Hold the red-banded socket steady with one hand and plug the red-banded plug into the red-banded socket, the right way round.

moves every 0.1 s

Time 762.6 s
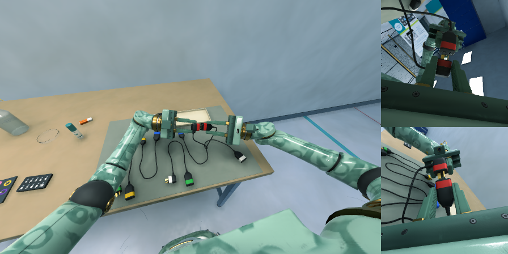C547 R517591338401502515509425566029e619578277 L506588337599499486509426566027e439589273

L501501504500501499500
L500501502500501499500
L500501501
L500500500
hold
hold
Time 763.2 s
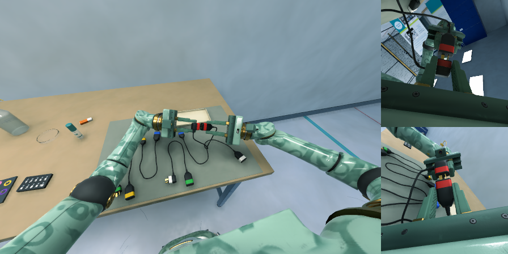C547 R517591338401502515509425566029e619578278 L506588338599498485509426566027e440587275

L501500500
L503500500
L505500501
L506502501
L507503502
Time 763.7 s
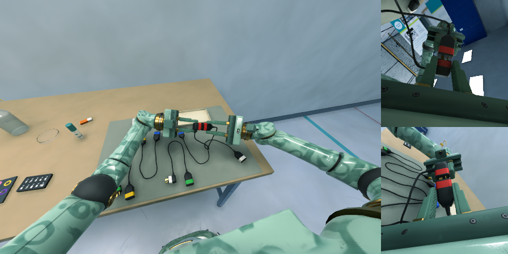C547 R517591338401502515509425566029e619578277 L508589339599498484509426566027e441586276

L509504503
L510504503
L511504503500500501500
L511505503
L510504502
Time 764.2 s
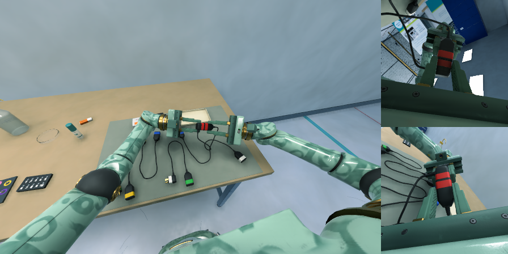C547 R518592339401503516509425566029e620578277 L510591340599497483509426567027e444582278

L508503501
hold
L503501499
L499499498
L496498497
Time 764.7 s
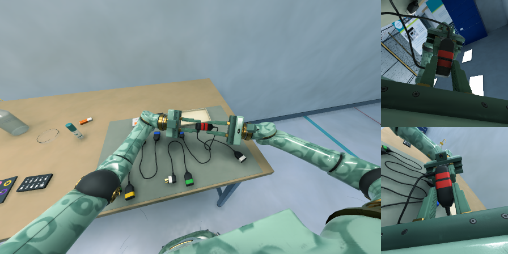C547 R518591339401502516509425566029e620578277 L510590340599498484509426567027e443583278

L495497497
hold
hold
L499499499
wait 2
L499499499500500500518
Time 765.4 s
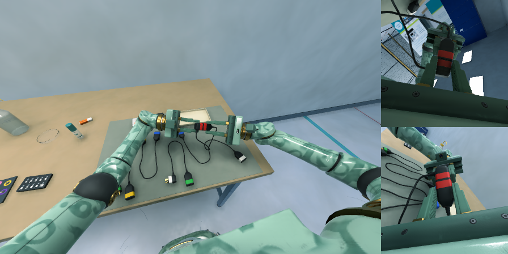C547 R517591338401502515509425566029e619578278 L509590339599498485509426566027e442585277

hold
hold
hold
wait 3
L496499500
L490499501
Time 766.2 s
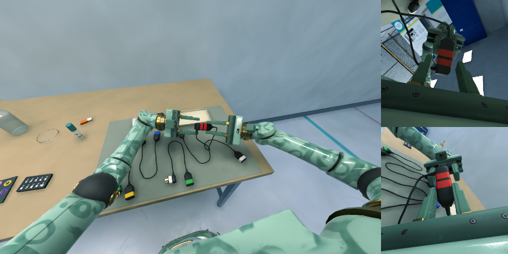C547 R517591338401502515509425566029e619578278 L508589339599498484509426567045e441585276

R500500500 L479500503
R499501501499500499500 L471498504
R499504503496499497500 L465490502e483497501
R498507505493498494500 L463481500e480499498
R498510508490497490500 L461472497
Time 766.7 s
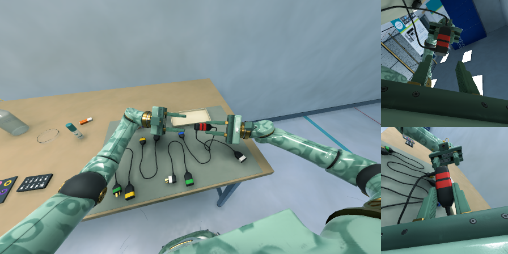C547 R516593340401507513505429570029e619576280 L493586340599499485509426566045e433584277

R498512510488497488500 L462466496
R499514511486498487500 L468469495
R499514511486498486500 L476476496
R499514511486497486500 L487486497
R499514511487497486500 L495494499
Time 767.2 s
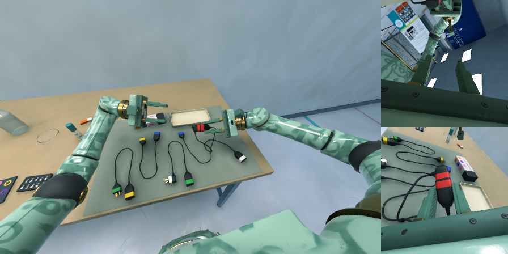C547 R516600345405532504486449585029e616568292 L479572339599499485509426566045e423582275

R499514511487497487500
R500513510487497487500
R499513509486497487500
R499513510486497486500
R499515510487497486500
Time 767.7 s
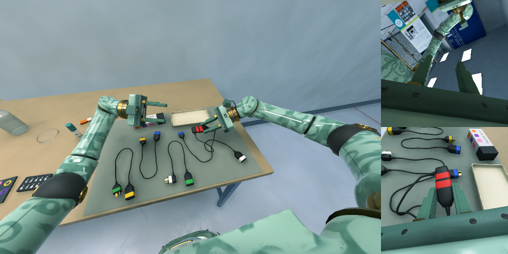C547 R515608351416552488472477593029e607565303 L478572339599498484509426566045e423582275

R500518510487498487500
R500521508489498489500
R500521506491498491500
R500519503495499494500
R500516501498500497500
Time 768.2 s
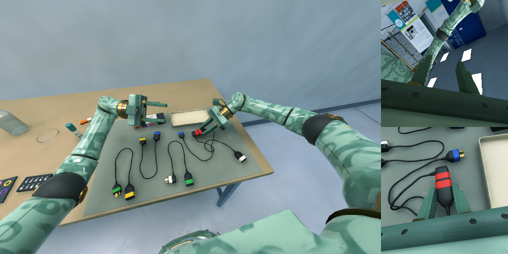C547 R515618355426563475467499594029e595566312 L478572339599498484509426566045e423582275

R500511499
R500507499
R500503500500500500500
hold
hold
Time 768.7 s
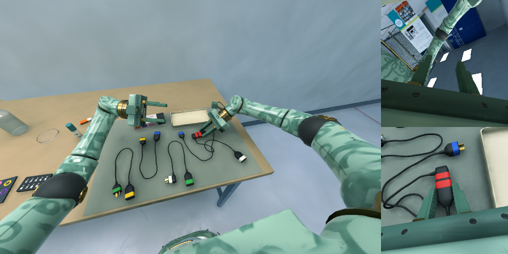C547 R515622355427564474467500594029e594567312 L478572339599498484509426566045e423582275

R500499499
hold
hold
R500499499
hold
hold
R500499499500500500516
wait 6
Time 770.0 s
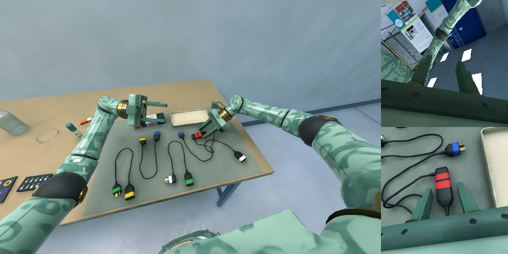C547 R515622355427564474467500594045e594567312 L478572339599498484509426566045e423582275

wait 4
R501498500
R502495500
R505489501
R509483503
R512475504
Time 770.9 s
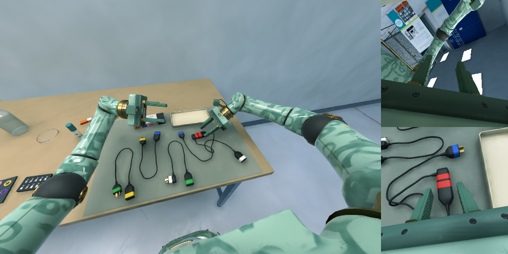C547 R518618356427564474467500594045e596565312 L478572339599498484509426566045e423582275

R514469505
R516463505
R517459505
R516457505
R515461505
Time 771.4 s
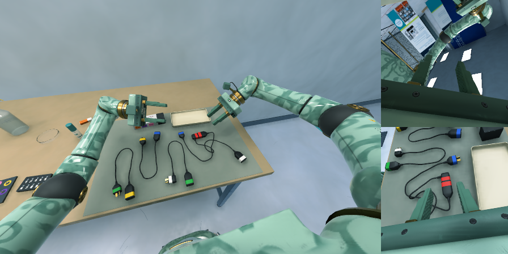C547 R526599358427564474467500594045e602556311 L478572339599498484509426566045e423582275

R512470504
R507481502
R503491500
hold
hold
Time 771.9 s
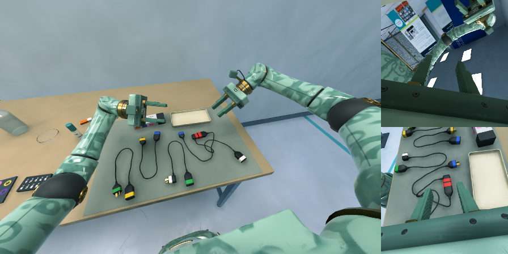C547 R529590360427564474467500594045e604552311 L478572339599498484509426566045e423582275

hold
hold
hold
hold
hold
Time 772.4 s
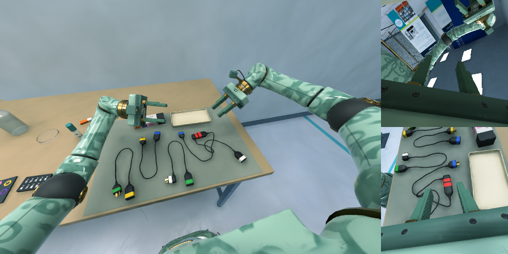C547 R529590360427564474467500594045e604552311 L478572339599498484509426566045e423582275

hold
hold
hold
hold
hold
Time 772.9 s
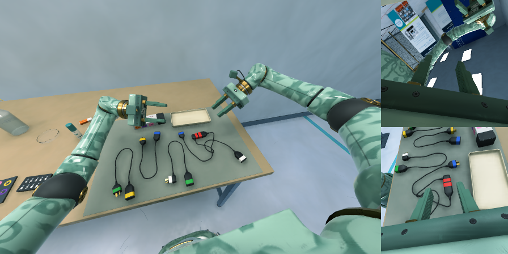C547 R529590360427564474467500594045e604552311 L478572339599498484509426566045e423582275

done
